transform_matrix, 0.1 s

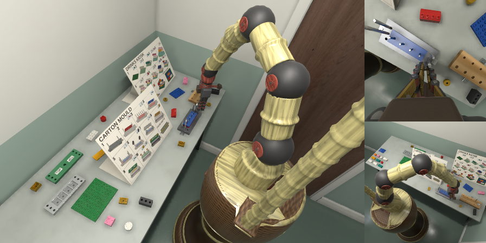R 459 -334 78, 0 -1 -100, 70 -72 1, 7. Base. Camera 99 542 993, 31 -58 -75, -81 -58 11
matrix: 0.719 0.695 0.003 0.459 0.695 -0.719 -0.008 -0.334 -0.004 0.008 -1.000 0.078; gripper: 0.007
base: 0.000 0.000 0.000

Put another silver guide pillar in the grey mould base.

matrix: 0.719 0.695 -0.005 0.459 0.695 -0.719 -0.001 -0.334 -0.004 -0.002 -1.000 0.078; gripper: 0.017
